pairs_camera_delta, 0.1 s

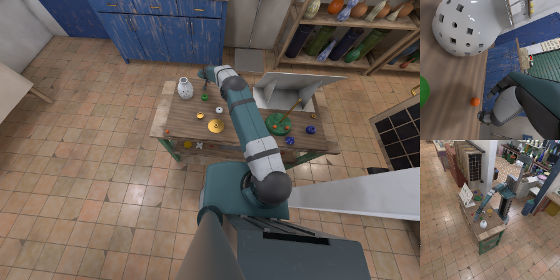R -27 -435 1021, 31 3 95, -75 -61 26, 21, tips 15 22 124, 15 72 126, 6 43 74. Base. Head 5 67. Camera 829, 0 -40 -92

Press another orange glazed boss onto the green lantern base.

position x=-1 y=+1 z=+2 rotation rx=+0.1 ry=-0.1 rz=+0.0 grip=+1 thumb thumb_x=+0 thumb_y=+0 thumb_z=+0 index index_x=+0 index_y=+0 index_z=+0 middle middle_x=+0 middle_y=+0 middle_z=+0 | base forward=+0 left=+0 turn_left=+0.0
